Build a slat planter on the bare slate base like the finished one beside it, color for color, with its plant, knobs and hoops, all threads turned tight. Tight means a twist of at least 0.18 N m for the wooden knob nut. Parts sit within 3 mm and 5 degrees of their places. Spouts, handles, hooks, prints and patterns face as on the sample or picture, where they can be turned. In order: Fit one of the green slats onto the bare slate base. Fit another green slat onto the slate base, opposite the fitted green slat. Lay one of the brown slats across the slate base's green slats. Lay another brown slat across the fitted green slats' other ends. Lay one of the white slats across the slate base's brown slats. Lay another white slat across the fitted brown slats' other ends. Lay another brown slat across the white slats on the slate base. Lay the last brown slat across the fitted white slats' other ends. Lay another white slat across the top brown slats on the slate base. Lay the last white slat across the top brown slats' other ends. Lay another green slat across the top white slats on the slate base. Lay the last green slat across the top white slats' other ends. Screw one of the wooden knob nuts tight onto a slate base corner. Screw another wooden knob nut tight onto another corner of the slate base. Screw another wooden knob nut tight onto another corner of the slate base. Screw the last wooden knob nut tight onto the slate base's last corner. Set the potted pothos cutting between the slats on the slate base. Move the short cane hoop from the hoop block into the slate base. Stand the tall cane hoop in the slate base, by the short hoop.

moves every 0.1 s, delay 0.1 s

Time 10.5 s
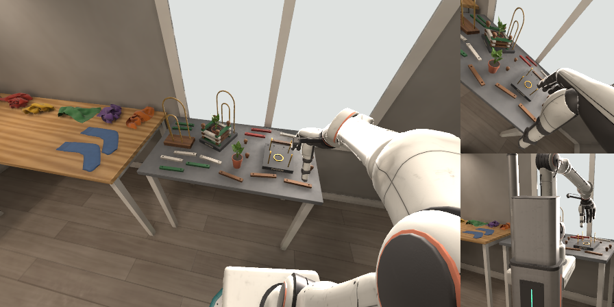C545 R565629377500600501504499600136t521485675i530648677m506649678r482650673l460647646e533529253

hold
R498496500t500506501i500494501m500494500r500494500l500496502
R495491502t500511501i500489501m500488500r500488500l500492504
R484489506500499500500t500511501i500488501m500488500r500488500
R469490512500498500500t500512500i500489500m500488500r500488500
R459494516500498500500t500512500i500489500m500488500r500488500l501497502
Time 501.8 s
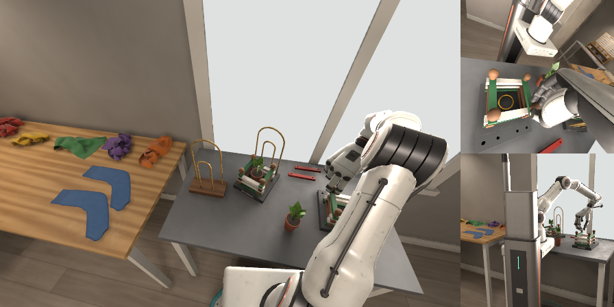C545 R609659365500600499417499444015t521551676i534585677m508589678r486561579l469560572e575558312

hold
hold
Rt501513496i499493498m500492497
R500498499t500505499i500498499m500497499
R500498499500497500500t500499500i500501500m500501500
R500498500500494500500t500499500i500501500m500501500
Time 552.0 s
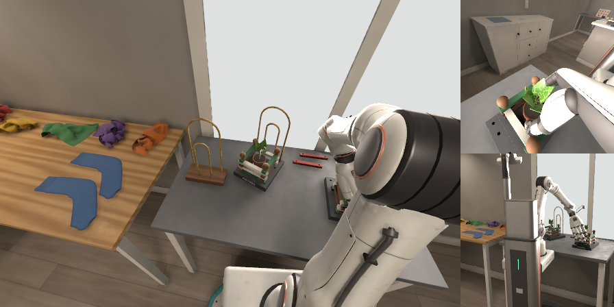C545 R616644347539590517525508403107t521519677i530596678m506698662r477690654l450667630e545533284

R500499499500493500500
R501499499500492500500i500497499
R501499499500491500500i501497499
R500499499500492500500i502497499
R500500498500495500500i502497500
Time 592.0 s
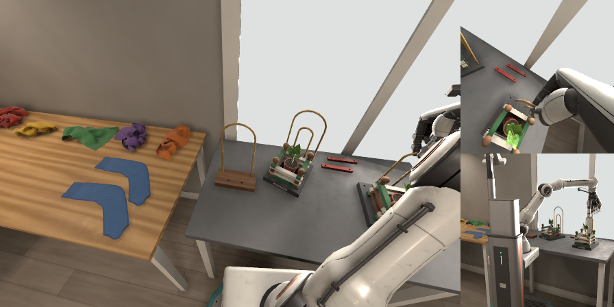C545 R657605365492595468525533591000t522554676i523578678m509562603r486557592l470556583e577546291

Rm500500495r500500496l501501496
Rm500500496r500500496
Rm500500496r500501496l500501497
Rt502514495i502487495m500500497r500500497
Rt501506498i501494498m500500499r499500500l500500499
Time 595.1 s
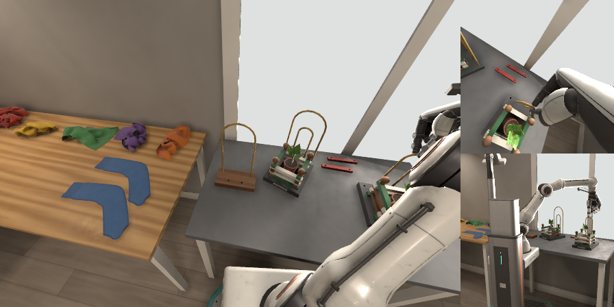C545 R657605365492595468525533591000t522552676i523577678m509562604r486557593l470556583e577546291

Rt502517494i502484494m500500495r500500496l501501496
Rr500500496
Rm500500496r500501496l501501497
Rt502516495m500500496r500501496l500501497
Rt501510497i501490497m500500498r500500498l500500499
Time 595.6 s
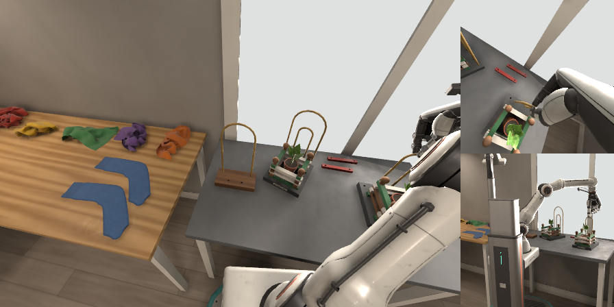C545 R657605365492595468525533591000t521554676i523577678m509562598r486557587l470557578e577546291

Rt500502500i500498500m500500502r500499502l500499501
Rt500499500i500501500
Rt500499500i500502500l500500502
Rt501499499i500502499
Rt501498499i500503499
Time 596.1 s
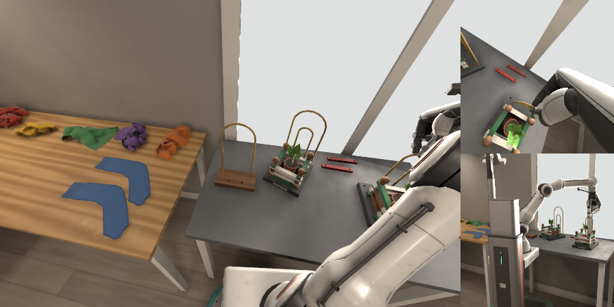C545 R657605365492595469525533591000t521551676i523578678m509562598r487557587l470557578e577546291

Rt500498500l501500500
Rt500498500
Rt500500501i499504501m500500503r500500503l500500502
Rm500499505
Rt500500501m500499505l500500502
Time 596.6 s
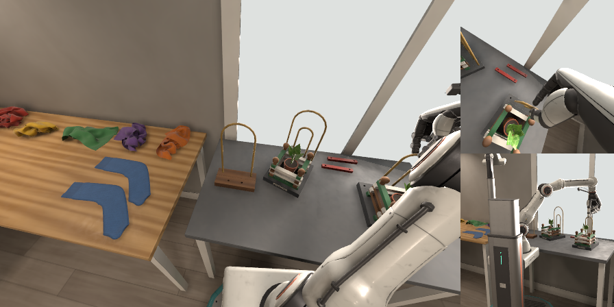C545 R657605365492595468525533591001t521549676i523581677m509563598r486557588l470557579e577546291

R498500499m500500503r499500503l500500502
R498501499m500500503l500500502
Rr500500503l500500502
Rr500500502
Rl501499501
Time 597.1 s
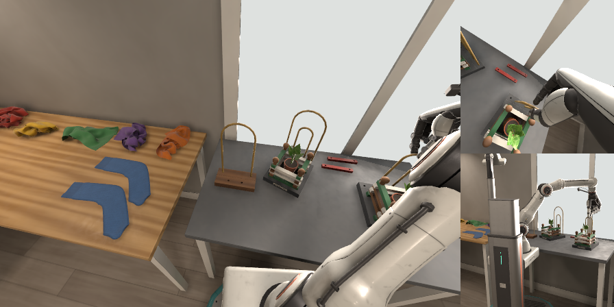C545 R657605365492595468525533591002t521549677i522584678m509562605r486557592l469557582e577546291

Rl501499501
Rl501499501
Rl501499501
Rt500506500i500496500
Ri500495500
Rt500506500i501495500
hold
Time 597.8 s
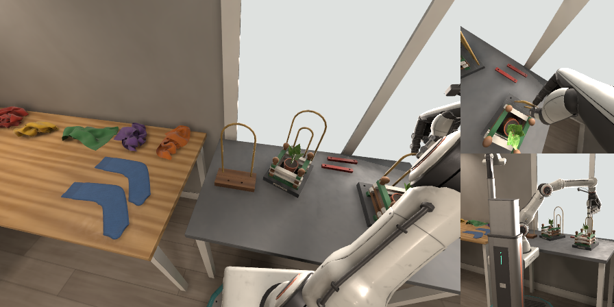C545 R657605365492595468525533591000t521553677i523581679m509562605r486557594l470555584e577546291

Rt500507498i501494498m500500499r500500499
Rt501513495i502488495m500500496r500500496l500501497
Rt502518493i503482493m500499495l501500496
Rm500500495r500500496l501501496
Rm500500495r500500496l501501496
Rm500500496r500500496
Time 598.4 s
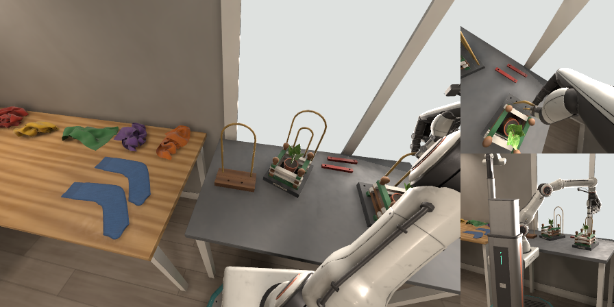C545 R657605365492595468525533591000t522556676i523579678m509561601r486557590l470556581e577546291

Rm500500496r500501496l500501497
Rm500500496r500501496l500501497
hold
R499498499m500500496r500501496l500501497
R499495499
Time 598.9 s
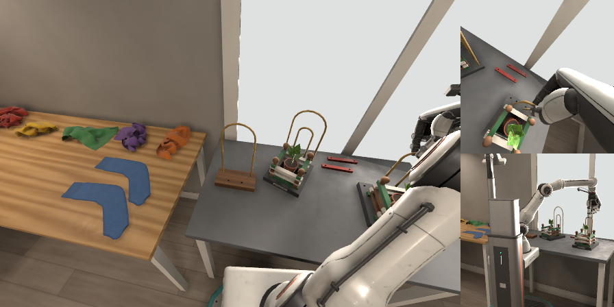C545 R657605365492595468525533591000t522556676i523579678m509562594r486557584l470558575e577546291

R499493499m500501497r499501497l500501497
R499493500
R499494500m500502498r499502499
hold
hold
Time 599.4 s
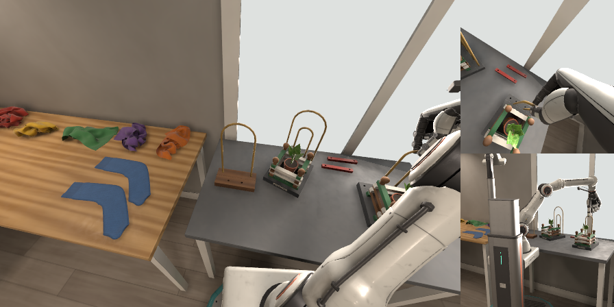C545 R657603365492595469525532591000t522556676i523579678m509563590r486558580l469559572e577546291

Rm500500499r500502499
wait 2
R500499499501501500500
R501500500501502500500
R502501501502503499500
R503502502502503499500
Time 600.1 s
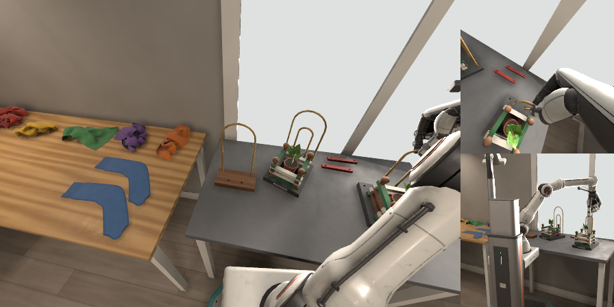C545 R657603365491595469526532591000t522556676i523579678m509564589r486561579l469559572e577546291

R502502501502502499500
R501502501
R500500500501501500500
hold
hold
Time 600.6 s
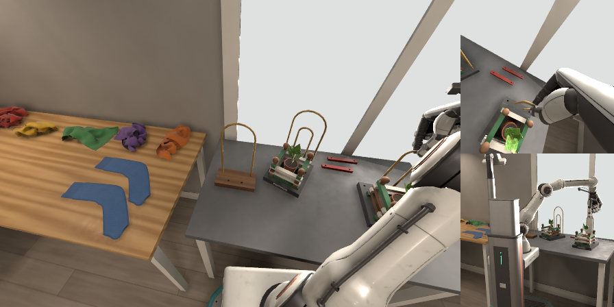C545 R659604366491596472530529591000t522556676i523579678m509564589r486561579l469559572e577546291

hold
hold
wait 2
R499499499
R499500499
R499501499
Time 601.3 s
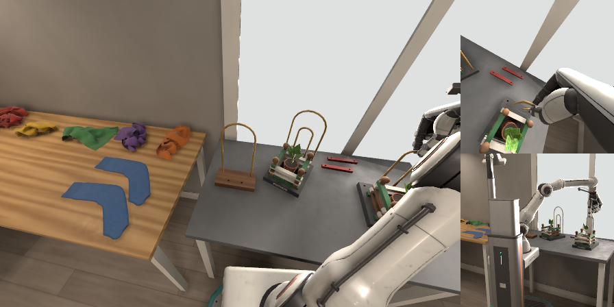C545 R659604366491596472530529591000t522556676i523579678m509564589r486561579l469559572e577546291

R500501499
hold
R500500499
R499501499
R499501499500499500500
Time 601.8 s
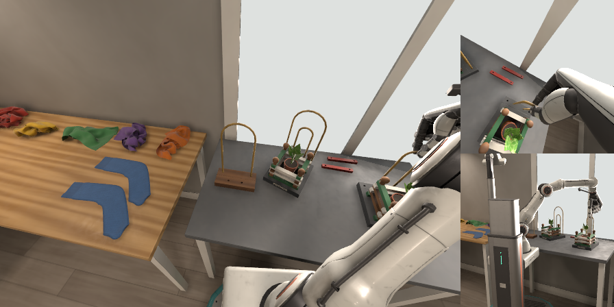C545 R659605366491596472530529591000t522556676i523579678m509564589r486561579l469559572e577546291

R499500499
R500500499t503516495
hold
R499500499
hold
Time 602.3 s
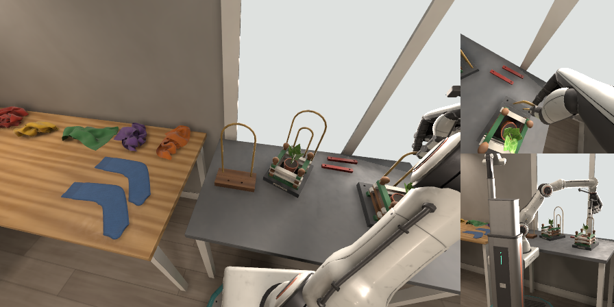C545 R659606366491596472529529591000t522556676i523579678m509564589r486561579l469559572e578546291

hold
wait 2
R498502499
R498504499
R498504499
R498504499
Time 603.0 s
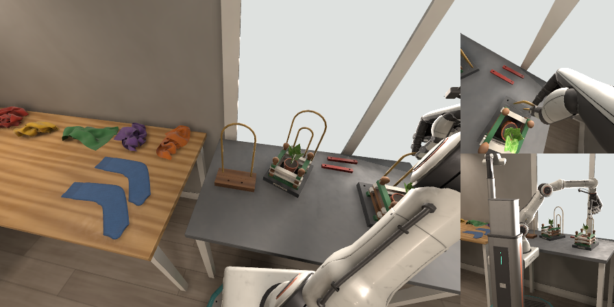C545 R659607366491596472529529591000t522555676i523578678m509564589r486561579l469559572e577546291

Rt500513495
hold
Rt499498501i499503502m499498517r500496514l501496513
Rt499500501i499500502
hold
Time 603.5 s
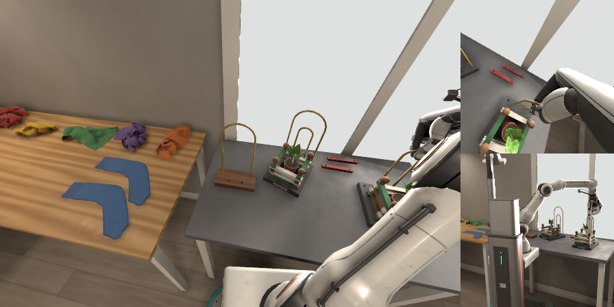C545 R659609366491596472529529591000t522559676i524576677m509563592r486559582l469558574e577545290

Rt500504499i501496498m500500503l500500502
Rt501512497i502488496m500500497r500501498l500501497
R500498500t502518494i503483493m500499495r500500496l501501496
Rt502518493i503482493r500500496
R500498499m500500495r500500496l501501496
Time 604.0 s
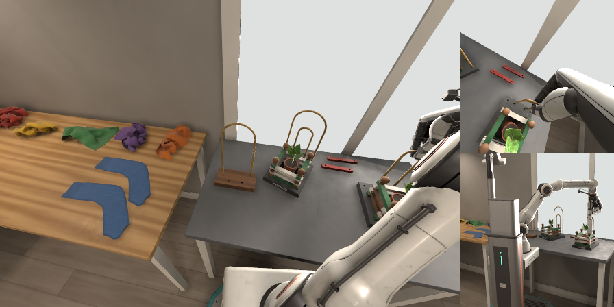C545 R659608366491596472529529591000t521559677i523575678m509562604r486557592l469556583e577545291

R500498499t502517494m501500495r500500496
Rr500501496l501501497
R500498499m500500496r500501496l500501497
Rm500500496r500501496l500501497
Rm500500496r500501496l500501497
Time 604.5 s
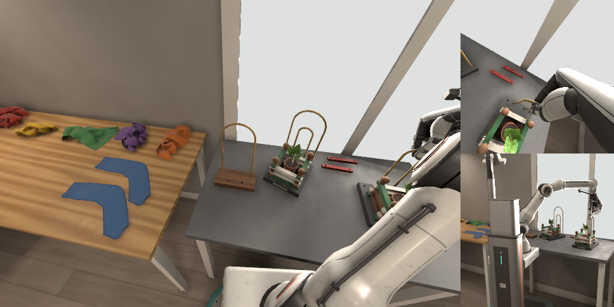C545 R659608366491596472529529591000t521560676i523574678m509561596r486558586l470557577e577546291

Rm500501496r500501497l500501497
Rr499501497
Rm500502498r499502498l500501498
Rm500502498
Rr500502499
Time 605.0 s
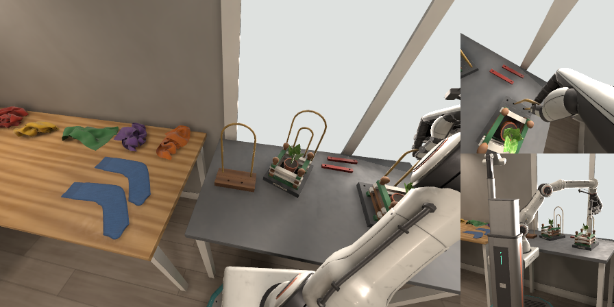C545 R659608366491596472529529591000t521560676i523574678m509563590r486559580l469559573e578546291

hold
hold
hold
hold
R498499498
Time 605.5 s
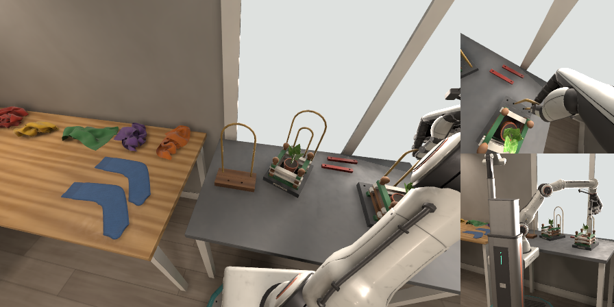C545 R659608366491596472529529591000t521560676i523574678m509564589r486561579l469559572e578546291

R497499497
R497498496500501499500
R497499496
R496499497500501500500
R496500497
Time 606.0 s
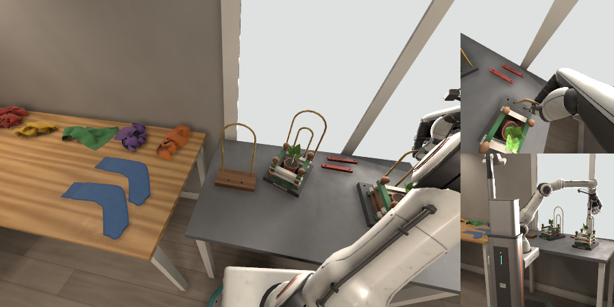C545 R659608365491596472530529591000t521560676i523574678m509564589r486561579l469559572e576544290

R497500496
R497501496
R497501497
R498501498
R499501499
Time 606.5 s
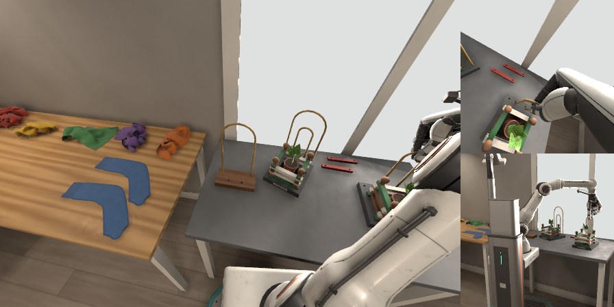C545 R657609363491596472530529591000t521560676i523574678m509564589r486561579l469559572e575543288

R499501500
R499501500
R499501499
R499501499
hold
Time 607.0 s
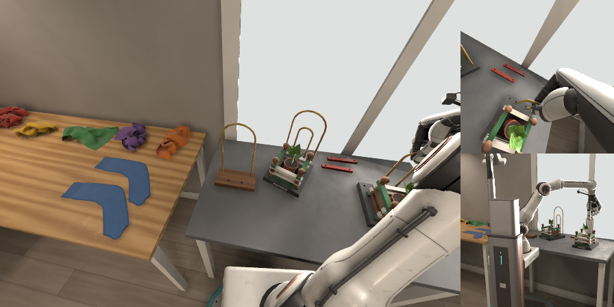C545 R657610364491596472530529591000t521560676i523575678m509564589r486561579l469559572e575543288

hold
R499500499
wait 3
Rt502514494i503486494m500499501r500500501l500500501
Rt501504497i501496498m500498506r500497504l500500504
Rt500492499i499507500m500498512r500497508l501497509
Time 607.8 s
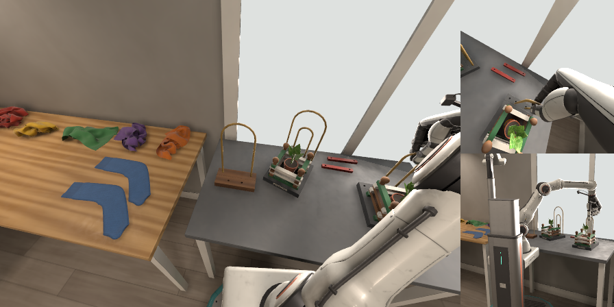C545 R657610363491596472530529591000t521560676i523575678m509564589r486561579l469559572e575543288

Rt499487500i498511501m500499513r500497512l501497507
hold
Rt500494501m500499505r500500506l501500502
Rm500500502l501500502
Rl501500502
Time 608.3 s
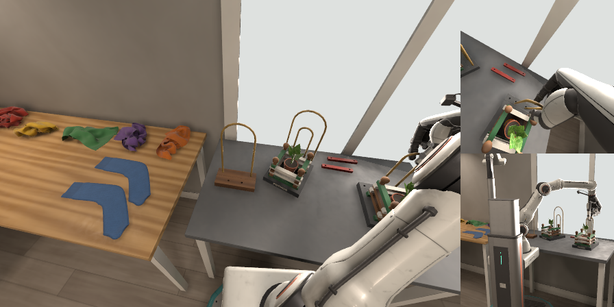C545 R657610363491596472530529591005t521547676i522585679m509562604r486557593l469556580e575543288

R499497500t500501500l500500502
R499495500500499500500l500500502
R498494501499498500500l500499502
R499493501499498500500
R499493501499498500500
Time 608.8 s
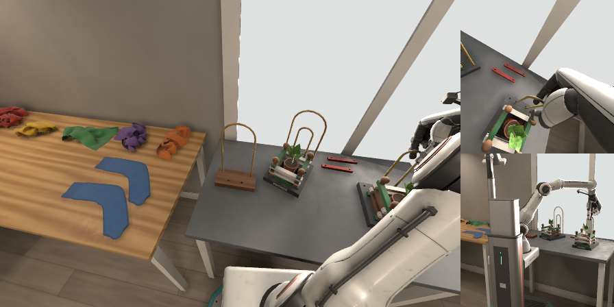C545 R657609364491595472529530591005t521548676i522586679m509562605r486557594l470556584e575544289

R500493501499498500500
R499493501498498501500
R499493501499498501500
R499495500499499500500
hold
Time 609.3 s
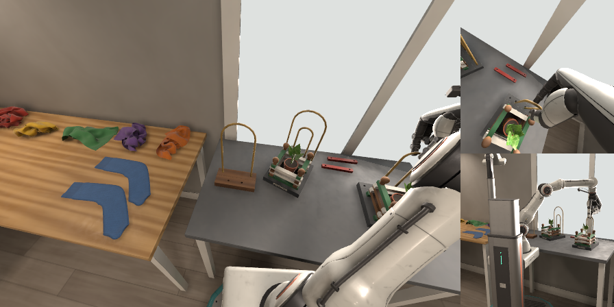C545 R657606365491595469525532591005t521548676i522586679m509562605r486557594l470555584e577546291

hold
hold
hold
Rt500504500i501495500
hold
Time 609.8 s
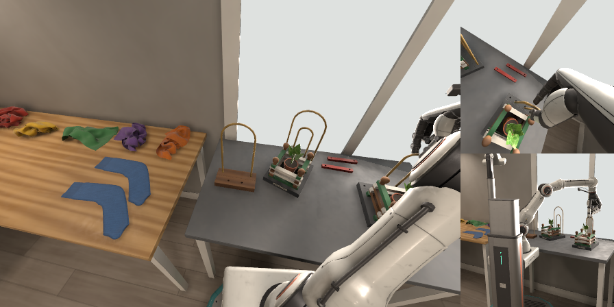C545 R657605364492595468525533591005t521548676i522586679m509562605r486557594l470555584e577546291

Ri500494500
Rt500503501i500494500
Rt500503501i500494500
Rt500501500i501494499
Rt501506498i502492497m500500499r500500499l501500499
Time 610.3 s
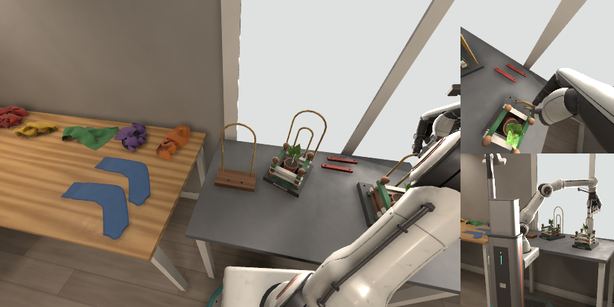C545 R657605364492595468525533591000t521552677i523579680m509562605r486557594l470555584e577546291

Rt502513495i503487495m500499495r500500496l501501496
Rt502519493i503483493
Rm500500495r500500496l501501496
Rt502518494i502482493m500500495r500500496l501501497
Rr500500496l501501497
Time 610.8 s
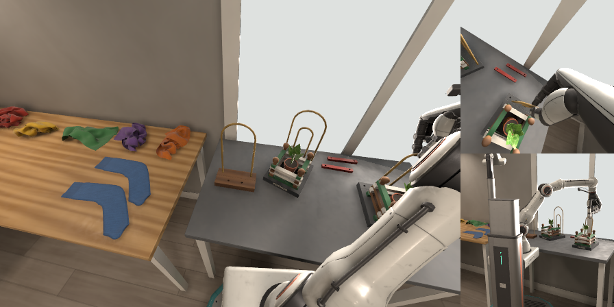C545 R657605364492595468525533591000t521553676i524576678m509561600r486557590l470556580e577546291

Rm500500496r500501496l500501497
Rm500500496r500501496l500500497
Rm500500496r499501496l500500497
R499497500t503517494m500500496r499501496l500501497
R499495500
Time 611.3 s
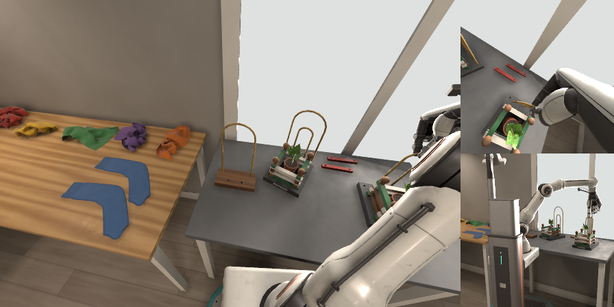C545 R657605364492595468525533591000t521553676i523576678m509562593r486558583l470557575e577546291

R499493499m500501497r500502498l500501498
R499493499
R499494499m500502498r500502498l500501499
hold
hold
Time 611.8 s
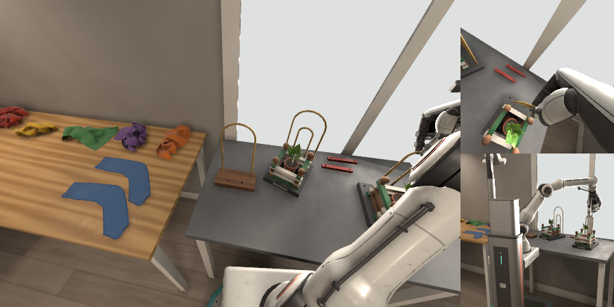C545 R658603365492595469525533591000t521553676i523576678m509563590r486560580l469559573e578546292

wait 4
R499499500500501500500
R499500501499503499500t504518495
R500500502499505498500
R500500502499505498500
R500500501499504498500
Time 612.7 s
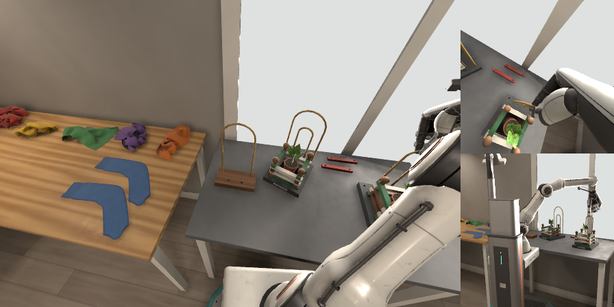C545 R658603365491594468528533590000t521553676i523576678m509564589r486561579l469560572e577546292

R499501502499505499500
R500500502499505499500
R500501502498504498500
R500501501499504498500
R499501501
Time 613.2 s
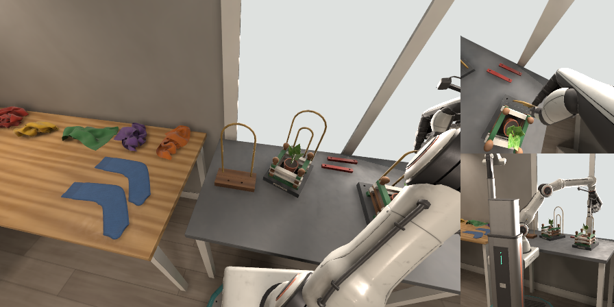C545 R658604367491594466538535586000t521553677i523576678m509564589r486561579l469560572e577546293

R500501499
R499501499
R499500499
hold
hold
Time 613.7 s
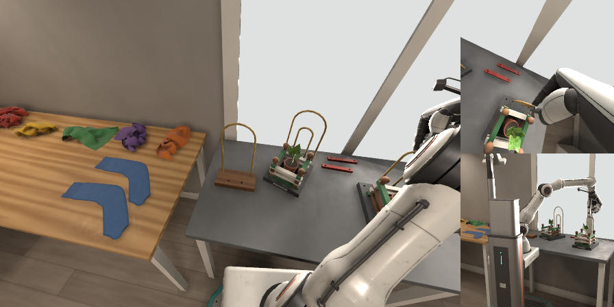C545 R658605367491594466540534585000t521553677i523576678m509564589r486561579l469560572e576546293

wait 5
R499499500499500500500
hold
R499499500498500501500
R499499500498499501500t504518493i503483494
hold
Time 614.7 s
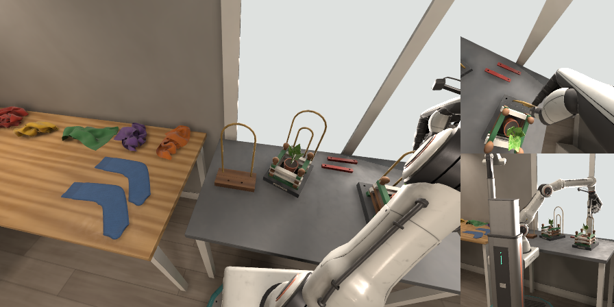C545 R658605367490593465540536584000t521553677i523576678m509564589r486561579l469560572e577547294

R500499500499499500500
hold
R499499499
hold
hold
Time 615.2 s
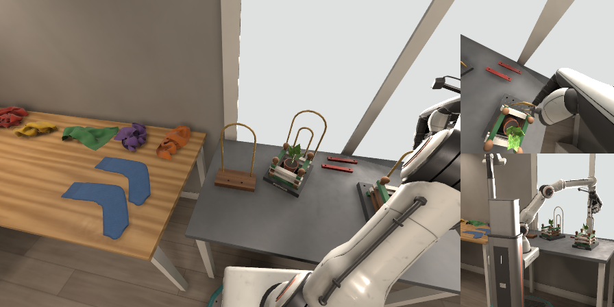C545 R659605367490592463538538584000t522554676i523577679m509564589r486561579l469560572e578549296

hold
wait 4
R499499499501500500500
hold
R499500498502500500500
R499500499503499499500
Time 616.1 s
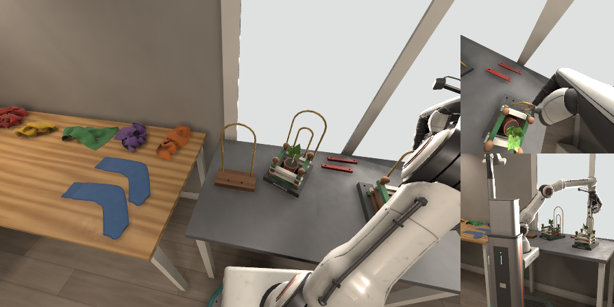C545 R659605367490593464538537585000t522554676i523577679m509564589r486561579l469560572e578548295

R499500499504499499500
hold
R499500498503499500500
R499500498504499499500
R499500498504500499500
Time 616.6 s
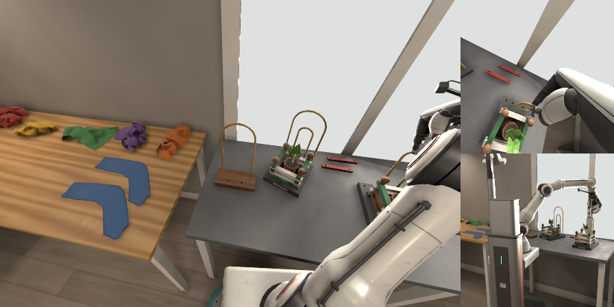C545 R659606367491595469537531587000t522554676i523577679m509564589r486561579l469560572e576546292

R499501499503500500500
R499501498502499500500
R499501498502499500500
R499501499
hold
